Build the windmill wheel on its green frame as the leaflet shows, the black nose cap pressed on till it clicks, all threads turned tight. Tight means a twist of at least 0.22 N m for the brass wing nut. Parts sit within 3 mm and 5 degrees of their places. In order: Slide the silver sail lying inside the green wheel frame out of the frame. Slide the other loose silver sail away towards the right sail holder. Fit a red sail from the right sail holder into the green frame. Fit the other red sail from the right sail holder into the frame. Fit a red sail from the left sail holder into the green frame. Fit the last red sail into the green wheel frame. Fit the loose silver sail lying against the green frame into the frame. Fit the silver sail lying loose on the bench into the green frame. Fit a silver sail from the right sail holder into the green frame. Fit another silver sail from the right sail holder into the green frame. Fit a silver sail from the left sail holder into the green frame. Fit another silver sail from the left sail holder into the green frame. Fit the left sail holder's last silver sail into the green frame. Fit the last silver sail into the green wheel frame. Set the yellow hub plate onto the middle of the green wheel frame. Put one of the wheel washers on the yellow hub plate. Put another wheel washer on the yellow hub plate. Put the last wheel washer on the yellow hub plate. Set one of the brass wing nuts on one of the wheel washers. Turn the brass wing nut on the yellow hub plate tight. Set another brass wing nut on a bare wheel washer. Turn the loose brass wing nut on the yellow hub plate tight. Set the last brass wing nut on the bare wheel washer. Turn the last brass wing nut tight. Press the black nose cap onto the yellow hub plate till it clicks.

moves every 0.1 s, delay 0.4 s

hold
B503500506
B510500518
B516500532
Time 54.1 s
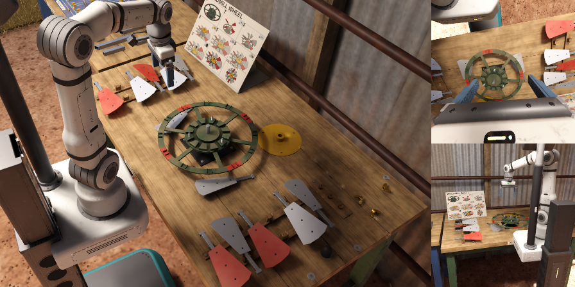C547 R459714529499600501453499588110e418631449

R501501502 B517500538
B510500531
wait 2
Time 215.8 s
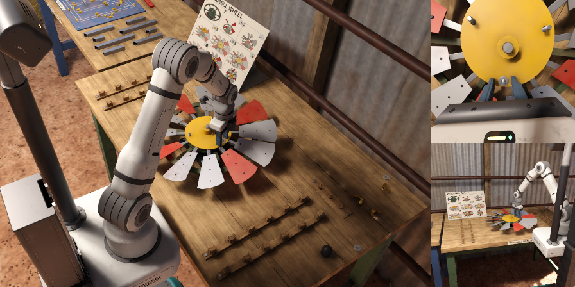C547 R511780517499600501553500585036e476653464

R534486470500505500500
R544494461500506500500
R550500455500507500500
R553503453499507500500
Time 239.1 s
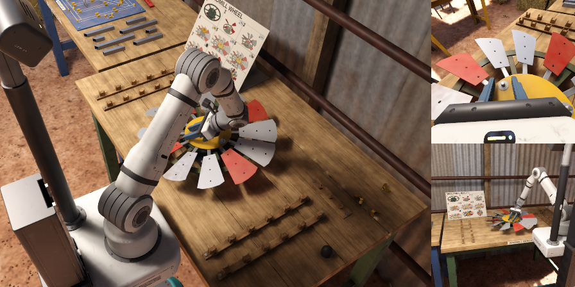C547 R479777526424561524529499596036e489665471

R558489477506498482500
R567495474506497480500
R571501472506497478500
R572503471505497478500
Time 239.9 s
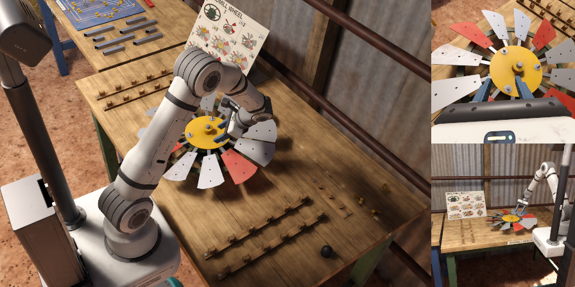C547 R510767512447580529522480595052e491653453

R573508471501495477500
R573509471500495477500
R572509471498494477500
R572510470497494477500
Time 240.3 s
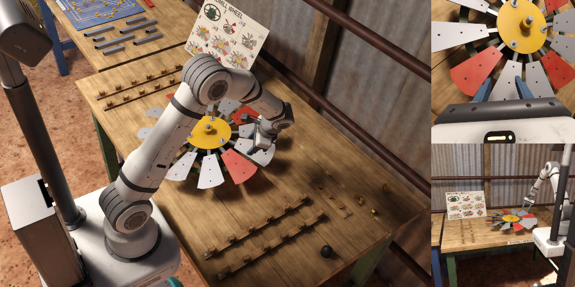C547 R538769500472591531509471595052e496653445

R572510470496494477500
R572512470496494477500
R572513471495494477500
R571515471494494478500
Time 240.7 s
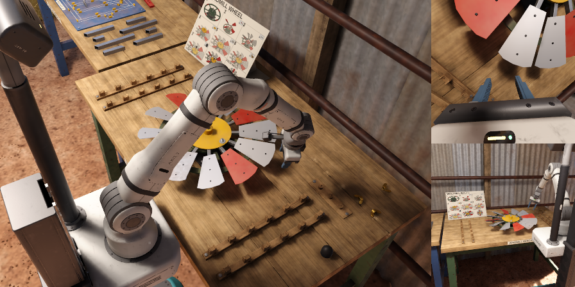C547 R567772488499596529493471595052e503656440

R568518473493494480500
R563522476493495482500
R552524483495496485500
R540524490496497489500
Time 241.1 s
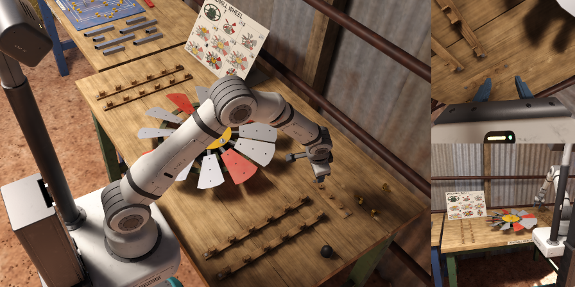C547 R595776475525594524478481596052e512662437

R525519496
R514514500499499497500
R505508501
hold
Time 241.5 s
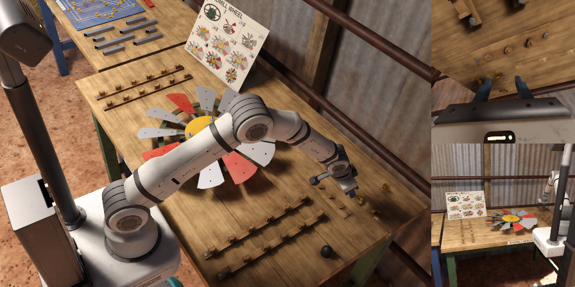C547 R620784465546587519468496595052e523674435

hold
hold
R501502501500501500500
R503505502
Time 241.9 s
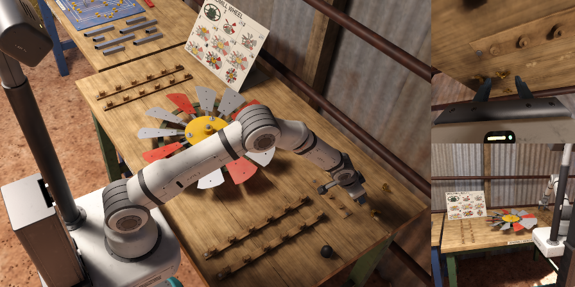C547 R627790464550585518466500594052e527682435

R506511503500501500500
R508515503
R508515502
R507512502
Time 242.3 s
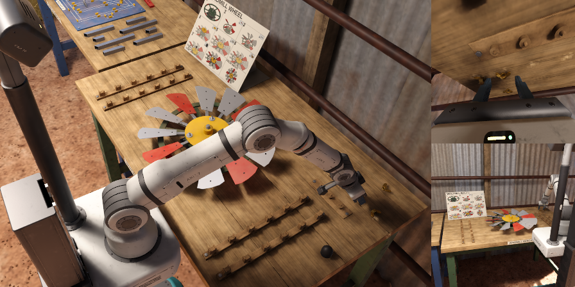C547 R627791464550585517467500594052e527682435

R504507501
R502504501
hold
hold
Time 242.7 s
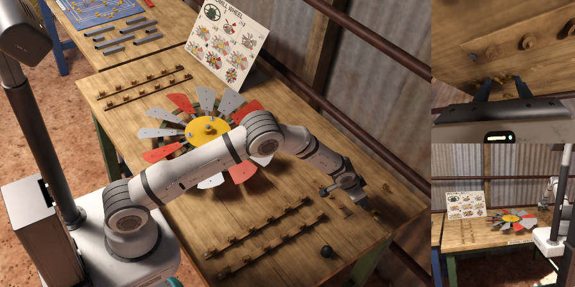C547 R630796465550585517468500595052e530687436

R500500500500500500460
R500500500500500500460
R500500500500501500460
R500500500500501500460
R500500500500500500460
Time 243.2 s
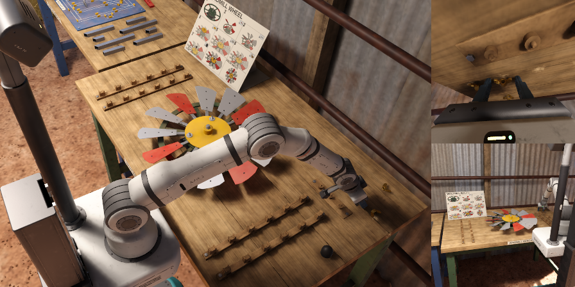C547 R631798465550585517468500595052e531690436

hold
hold
hold
R499496499
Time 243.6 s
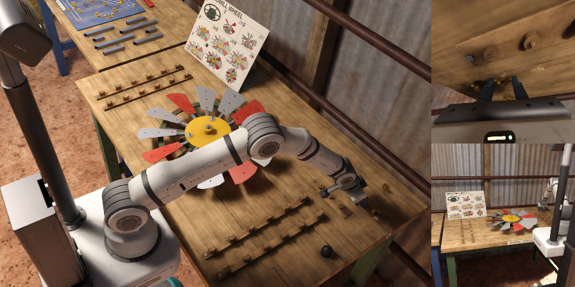C547 R631798465551585517468500595039e531690437

R498492500
R492485502499498501500
R483479505497495504500
R470474511494490507500
R458473516491485511500
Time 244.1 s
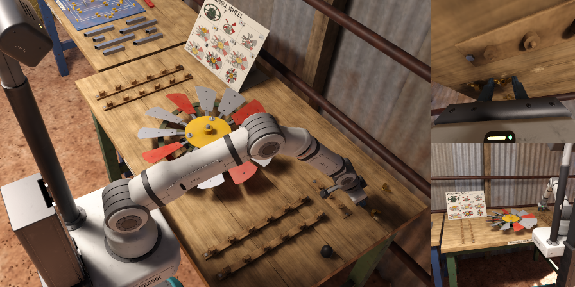C547 R631797465550585517468500595039e531690436

R446476522488480514500
R439479526486478516500
R434482527483476517500
R433484527482476517500
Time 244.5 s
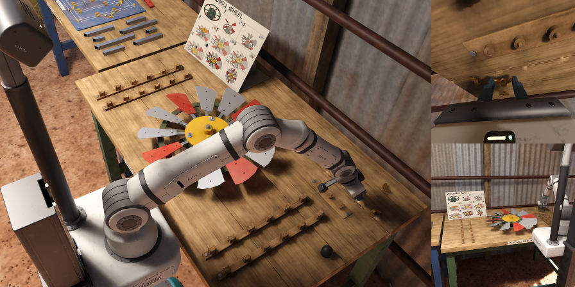C547 R625790467545588517462502592039e527682437

R433485527480476516500
R433487526480477515500
R433487526479477513500
R434488525478478512500
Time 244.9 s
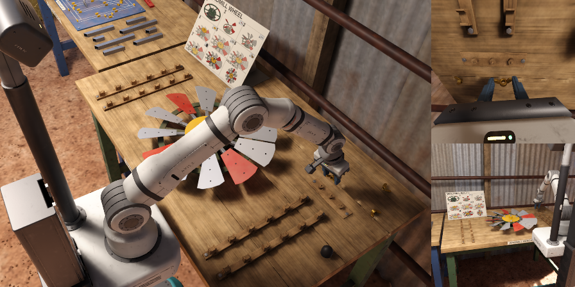C547 R602781477523597510436507576039e517672443

R435488525477478511500
R435489525476479510500
R436489525475479508500
R437490525475480507500
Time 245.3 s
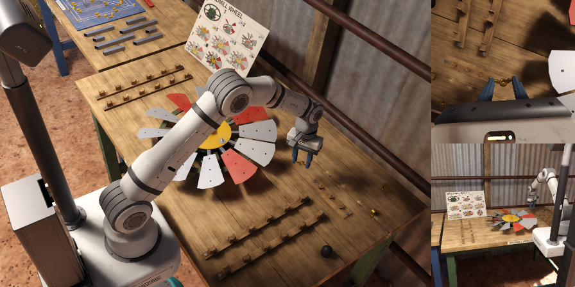C547 R575776488503599488414509550039e508667454

R438492525475481505500
R439494525475482504500
R441497526476483502500
R445501524477485501500
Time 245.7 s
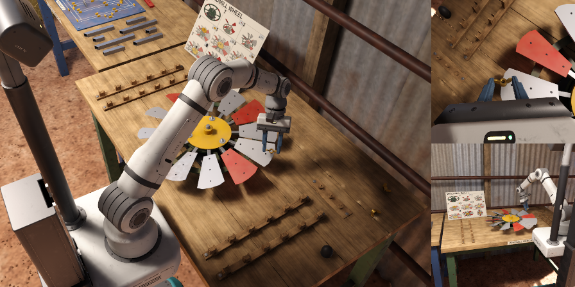C547 R550771499498590457402507519039e496668468

R455507520481488500500
R466511514486491499500
R480511508492495500500
R491509504496497500500
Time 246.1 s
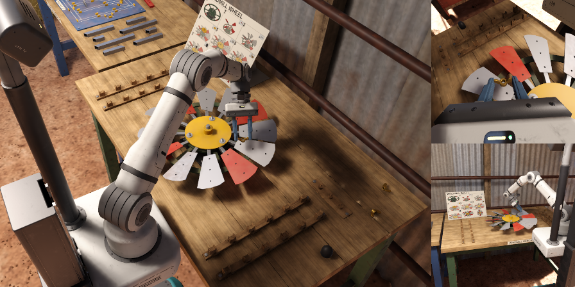C547 R525769509508571430400503492039e483675484

R498506501
hold
hold
hold
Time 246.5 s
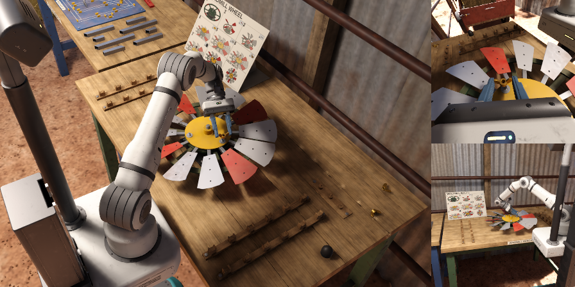C547 R511772516518554418402500478039e473684495

hold
hold
R500501500
R500502501501500501500
R500504501
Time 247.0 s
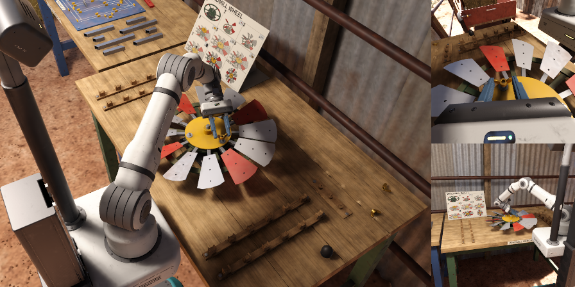C547 R510774516519554418403499477039e473686495

R500504500
R500505499
R500505500
hold
R500501500
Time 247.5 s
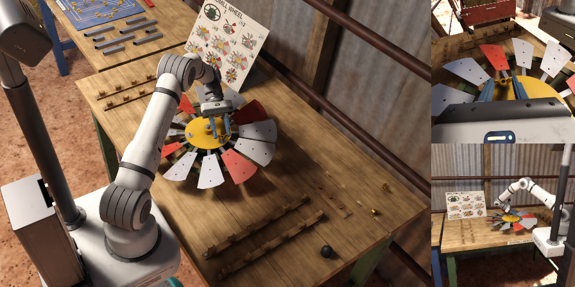C547 R510775517518554418403499477039e473686496

hold
hold
R500501500501500500510
R500501500501500500508
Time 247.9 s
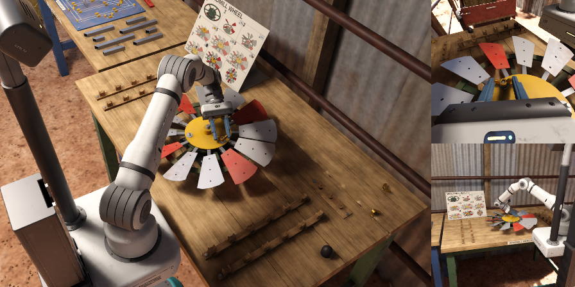C547 R510776516518554418403499477039e473687496

hold
hold
hold
hold
R500500500508500502500
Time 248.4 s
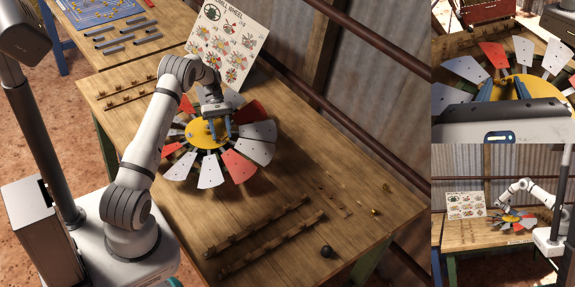C547 R510777517518555418403499477047e473687496

R500500500518500505500
R500500499532500508500
R499501500542500511500
R499500501548500512500
R499499502548500512500
R500499503539500510500
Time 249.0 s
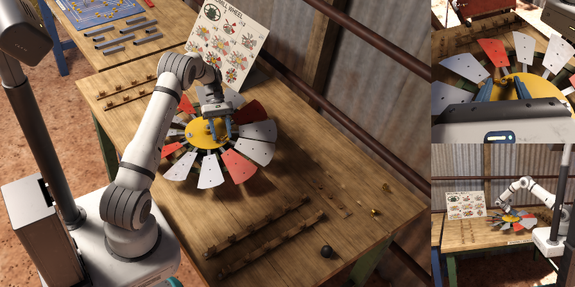C547 R510777517517564425403499477047e474681493

R501499502528500507500
R502500495515500504500
R501500486
R491499480
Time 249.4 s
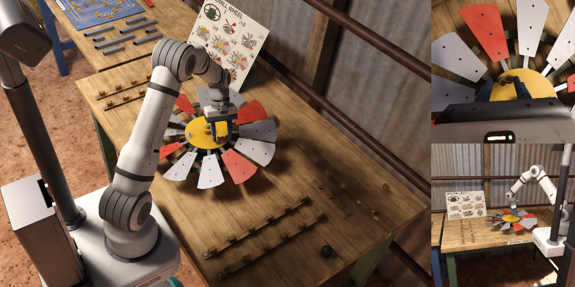C547 R510777517505597475403499476047e474657471

R479500482
R473500491
R475500501
R481500514
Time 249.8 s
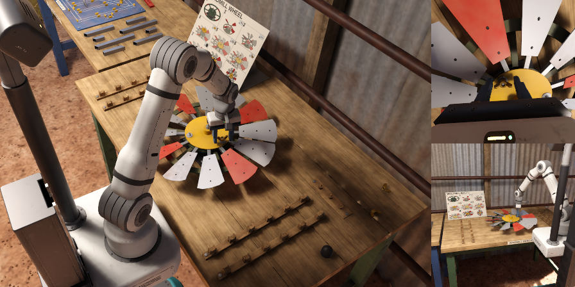C547 R511777515499600501403500476047e476650461

R487500522
R497500526500500500500
R505500525
R514500517
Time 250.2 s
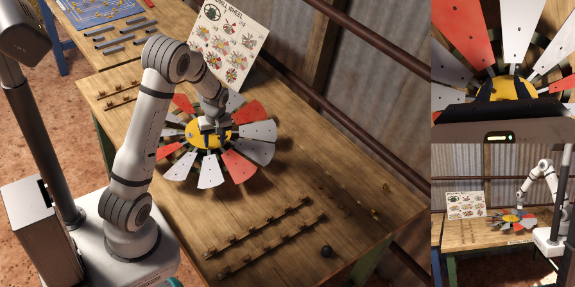C547 R502777511500600501403500476047e471647459

R520500506
R521500494
R519500485
R512499486
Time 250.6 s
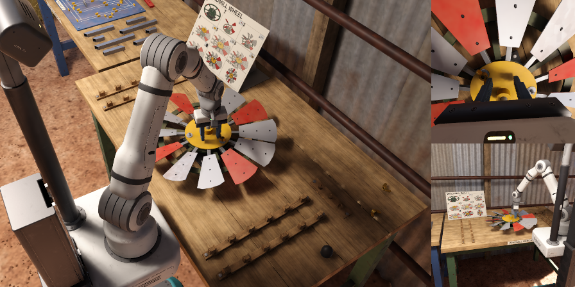C547 R500777520500600501403500476046e470650464

hold
hold
hold
R499500489
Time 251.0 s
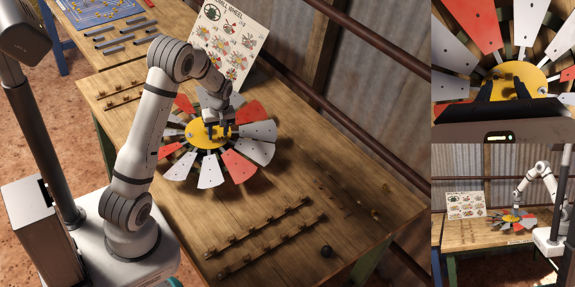C547 R507777519499600501403500476046e474651463

R497501480
R491501478
R484500485
R480500497
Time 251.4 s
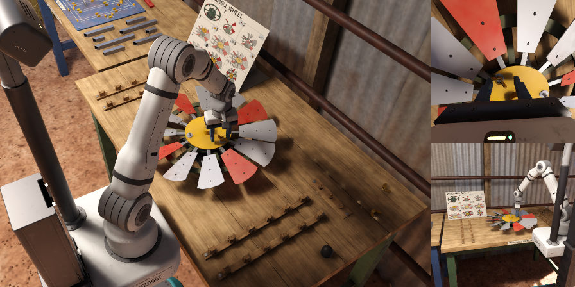C547 R509777517500600501403500476047e474651462

R479500506499500500500
R483499517
R490500524
R499500526
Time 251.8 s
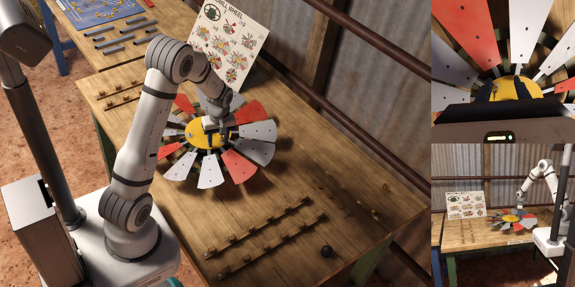C547 R506777511500600502403500476048e473648459

R508500523
R516500514
R520499504
R520499493
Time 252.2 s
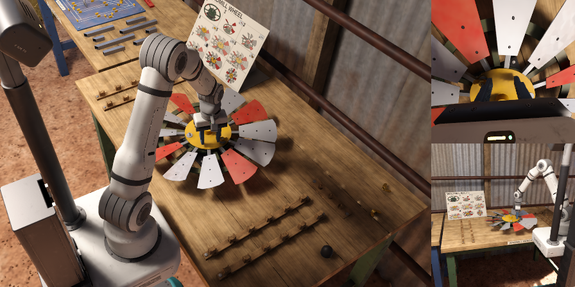C547 R499777516500600500403500476047e470648462

R517500483
R510500476
R502500473
R492500478
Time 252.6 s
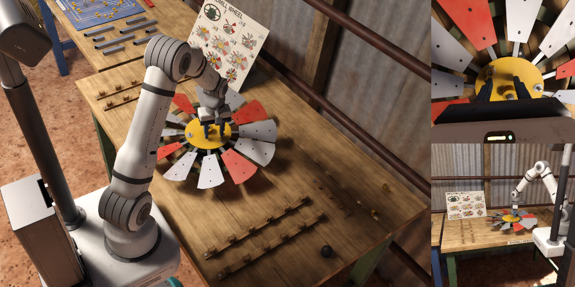C547 R504777521500600500403500476046e472651465

R484499485
R480500497
R479500506
R483500517
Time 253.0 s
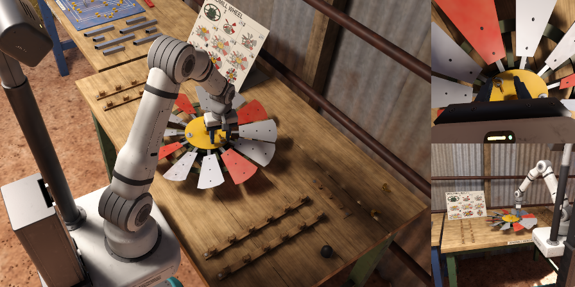C547 R508777514500600501403500476047e474649461

R489500524
R499500526
R508499523
R516499513
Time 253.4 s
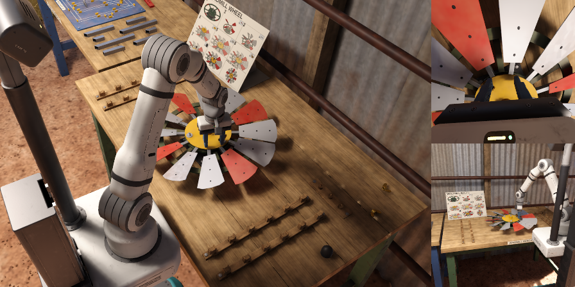C547 R502777511500600501403500476047e471647459

R520499504
R520500493
R517500483
R509500476
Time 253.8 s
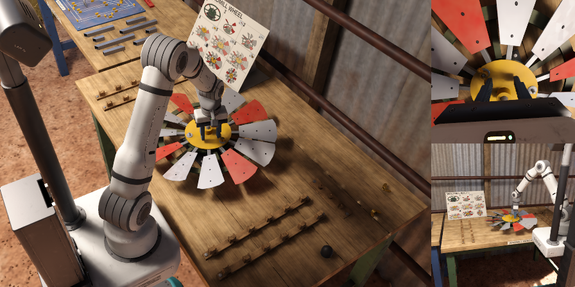C547 R500777520500600500403500476046e470650464

R501500473
R492500478
R485499485
R480500497
